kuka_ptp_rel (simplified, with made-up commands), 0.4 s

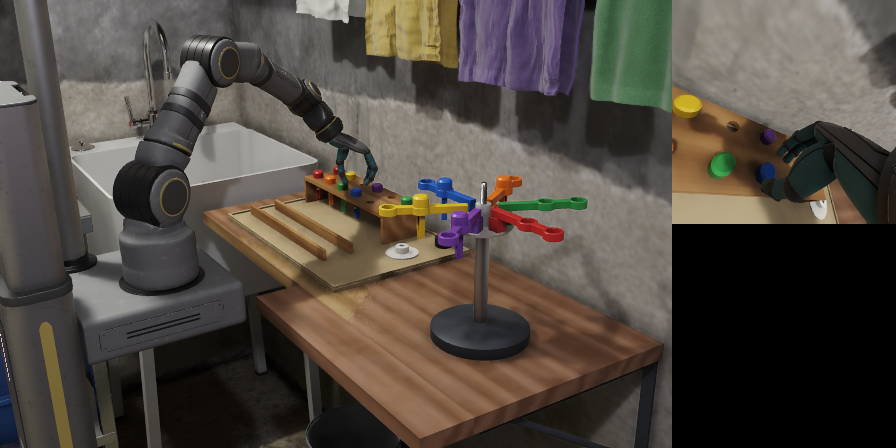R joints -26 34 2 85 -45 49 85, 568 171 112, 0 0 -100, 86 -50 0, 33, tips 13 16 105, 18 62 105, 3 62 105. Torso joints 502. Base. Camera -311 -1288 632, 46 82 -34, 86 -50 -3

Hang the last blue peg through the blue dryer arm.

PTP_REL {A1 0.18, A2 0.57, A3 0.00, A4 0.17, A5 0.14, A6 -0.51, A7 0.07}
GRIP(33.2)
